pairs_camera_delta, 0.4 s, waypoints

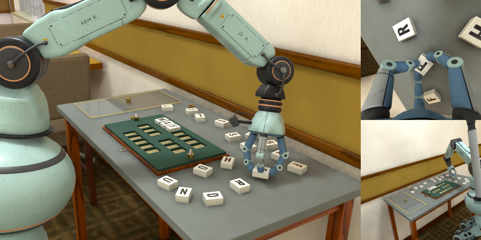R 207 126 1034, -12 99 6, 35 -1 94, 26, tips 0 -11 139, 25 6 145, -25 6 145. Base. Camera 498, 0 -94 -34

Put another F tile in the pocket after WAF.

position x=-91 y=-64 z=+105 rotation rx=+3.0 ry=-22.3 rz=-6.3 grip=-15 thumb thumb_x=+0 thumb_y=+14 thumb_z=-8 index index_x=-40 index_y=-14 index_z=-28 middle middle_x=+40 middle_y=-14 middle_z=-28 | base forward=+0 left=+0 turn_left=+0.0
